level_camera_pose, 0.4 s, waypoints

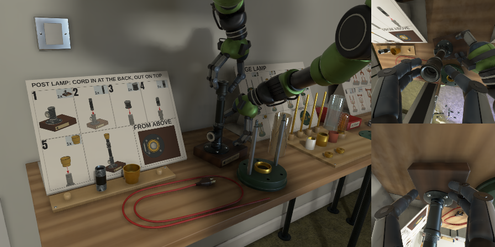R 170 389 898, -41 90 -10, 67 23 -71, 60, tips 0 -39 145, 12 38 146, -12 38 147. L 125 203 853, -25 96 -11, 88 27 40, 45, tips 0 32 146, 12 -30 146, -12 -30 147. Base. Camera 451, 2 36 93, 100 -5 0
R542597474459590490567523429060t500500500i500500500m500500500 L531551463475596489588527540045t500500500i500500500m500500500 B500500500

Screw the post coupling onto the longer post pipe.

R543599474458590491567524430067i500514502 L531551464475596489588527539032t500494500i500506500m500507500
